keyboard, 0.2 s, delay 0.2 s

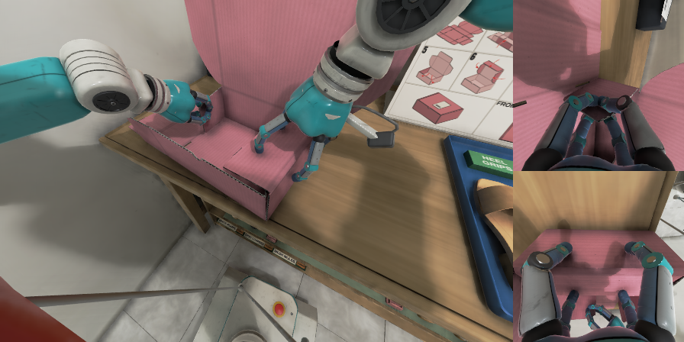R 59 215 226, -26 95 17, -95 -22 -21, 96, tips 0 -55 123, 55 0 124, 0 54 123, -54 0 123. L -129 241 388, 39 63 67, -38 -55 75, 0, tips 0 6 121, 7 0 122, 0 -7 123, -7 0 122. Base. Head 22 51. Camera 306, 0 78 63, 100 0 0

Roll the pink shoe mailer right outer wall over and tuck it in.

R> d1 f5 s1 l1 x3 ring -3 0 0
